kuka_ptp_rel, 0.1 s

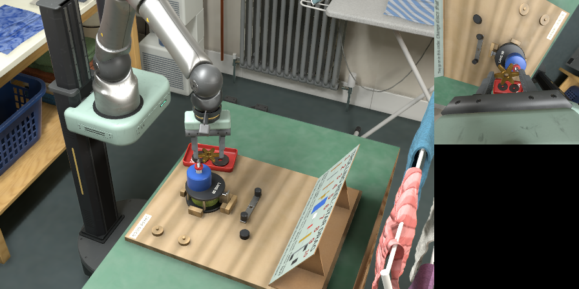R joints 32 22 4 94 -1 64 -144, 491 -253 190, 1 0 -100, -90 -44 -1, 54. Torso joints 527. Camera 992 -1269 1190, -32 69 -65, 91 42 -1

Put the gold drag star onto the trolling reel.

PTP_REL {A1 0.72, A2 -0.85, A3 0.12, A4 1.40, A5 -0.12, A6 -0.59, A7 -2.22}
GRIP(44.6)
